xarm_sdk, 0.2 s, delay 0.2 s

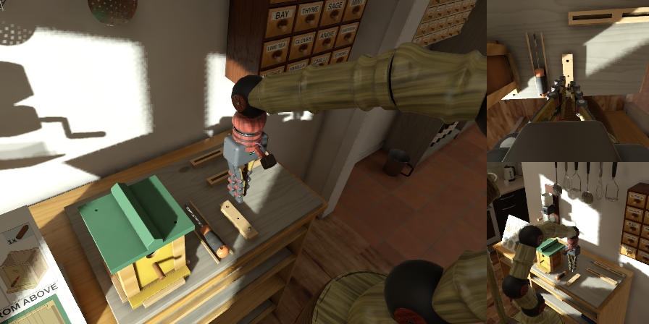R 470 -21 142, 0 0 -100, -24 -97 0, 9. Base. Camera 169 435 739, 41 -62 -67, -78 -62 10
arm.set_servo_cartesian([469.7, -20.8, 142.3, -179.9, 0.3, -13.7])
arm.set_gripper_position(55)
base.move(0.0, 0.0, 0.0)

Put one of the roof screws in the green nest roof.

arm.set_servo_cartesian([469.5, -21.2, 157.9, -179.9, 0.3, -13.7])
arm.set_gripper_position(54)
base.move(0.0, 0.1, 0.0)
